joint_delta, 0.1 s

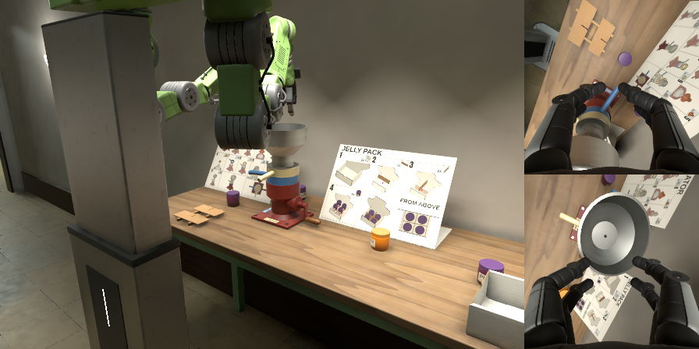R joints -26 1 87 46 55 -141 53, 550 31 1214, 37 17 -91, 81 42 41, 59, tips 18 -37 146, 18 38 146, -18 37 147, -18 -37 147. L joints 11 4 86 25 64 -153 -97, 545 288 1105, 0 0 -100, 87 49 0, 16, tips 18 16 147, 18 -16 147, -18 -48 147, -18 47 146. Torso joints 809. Base. Camera -495 -734 1344, 73 62 -27, 64 -77 -3

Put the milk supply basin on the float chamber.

R509635441431507486515501t500500500i500501500m500500499r500499500 L516523497481506494500501t500501500i500500500m500500500r500501500 T498 B500500500
